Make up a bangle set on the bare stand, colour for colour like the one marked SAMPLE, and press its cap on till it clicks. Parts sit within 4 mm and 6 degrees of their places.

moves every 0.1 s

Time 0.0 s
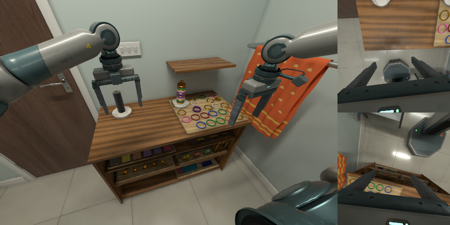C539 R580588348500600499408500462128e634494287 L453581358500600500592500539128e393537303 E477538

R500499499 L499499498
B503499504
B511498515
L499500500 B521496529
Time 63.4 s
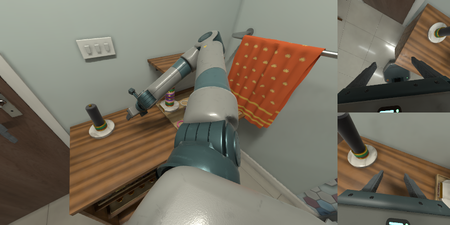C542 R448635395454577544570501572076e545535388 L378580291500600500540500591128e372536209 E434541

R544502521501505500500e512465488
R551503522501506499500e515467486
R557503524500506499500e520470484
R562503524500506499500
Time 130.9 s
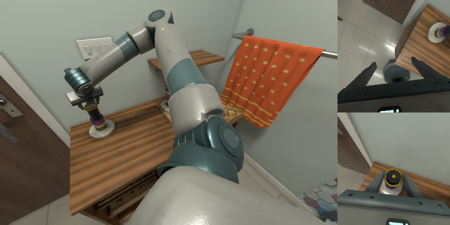C542 R395606383457577548574500567065e495519383 L378580291500600500540500591128e373536209 E434541

R500533498e483506497
R500538499
R501537499
R501529499
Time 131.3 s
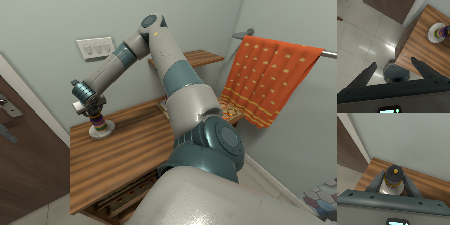C542 R395619383457577548574500567065e490522383 L378580291500600500540500591128e373536209 E434541

R501520498500500500523
R501510498
hold
hold
hold
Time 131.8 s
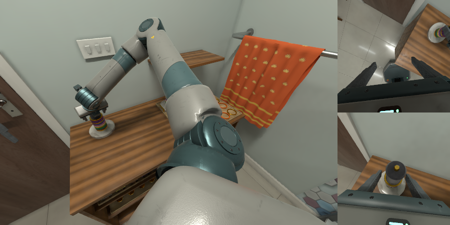C542 R395623383457577548574500567088e488525383 L378580291500600500540500591128e373536209 E434541

hold
R503485497
R505470494e511488500
R508452492
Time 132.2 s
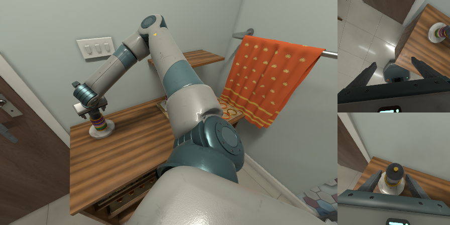C542 R396617382457577548574500567088e490523383 L378580291500600500540500591128e373536209 E434541

R512444491
R521444499500503500500
R533451509500506500500
R544465522500510500500e546495507
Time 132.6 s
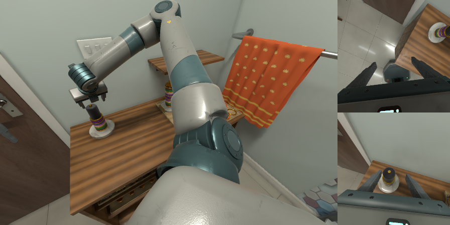C542 R404599383459577549577500564088e501514382 L378580291500600500540500591128e373536210 E434541

R552477529500511500489
R556487533500513500500
R558490533500513500500
R560493532500513499500e552522508
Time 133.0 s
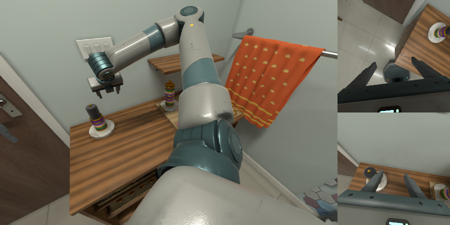C542 R424594394466577554585501552077e521517385 L378580291500600500540500591128e373536209 E434541

R561496531501513499500e552530508
R562500529501513499500e552538507
R563503528501514499500e550545505
R563506526500514499500
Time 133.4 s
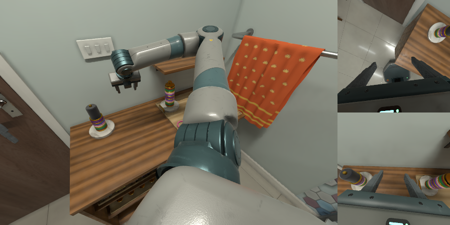C542 R445594405475577559592501538077e541531388 L378580291500600500540500591128e372536209 E434541

R563509524500513499500
R563512522501512499500
R563516519501512499500
R563520517501513499500e533597483
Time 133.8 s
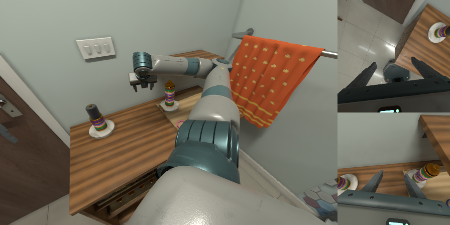C542 R467599412483577562597501525077e558560386 L378580291500600500540500591128e372536209 E434541

R563522515501512499500e530589475
R564524513501512499500e533568470
R565525512501512499500e539546467
R565525511501513499500e544530466
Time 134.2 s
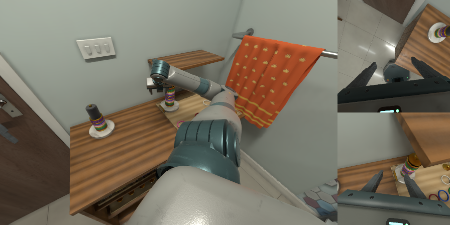C542 R489607417491577563599501512077e570588376 L378580291500600500540500591128e372536209 E434541

R565525510501512499500e546518464
R565524509501512499500e541517463
R565523508501512499500
R564523507500512499500
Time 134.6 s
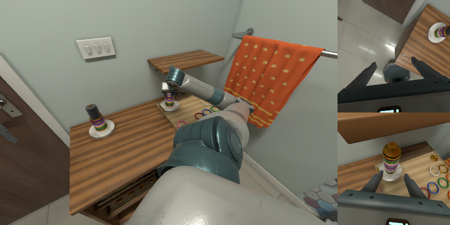C542 R511616420501577564600501498077e585596362 L378580291500600500540500591128e372536209 E434541

R564523506500512499500
R564522504500511499500
R564522503501511499500
R564522502501511499500e520524455
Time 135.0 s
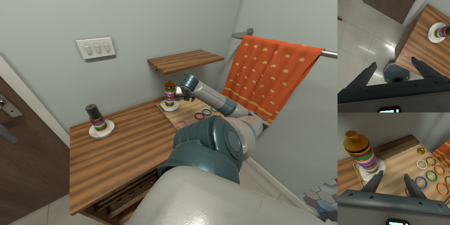C542 R533625422510577563599500484077e596605346 L378580291500600500540500591128e372536209 E434541

R564522501501512499500e516523456
R564522500500512500500e515519458
R564521499500511500500e516512460
R563521499500511500500e515509462
